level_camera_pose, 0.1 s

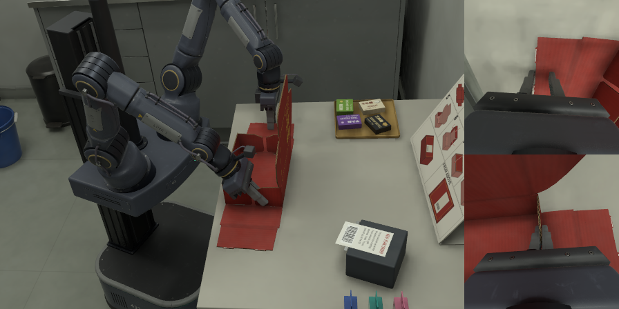R -26 1038 1136, 60 79 -12, -19 0 -98, 2. L 16 1051 1507, -2 100 -7, -18 -7 -98, 30. Base. Camera 1885, -6 61 79, 99 10 0
R494759534560579488481500402002 L504763627498600493482493402030 B500500500

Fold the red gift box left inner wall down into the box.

R493760534560579489481500402000 L504763625499600493482493402030
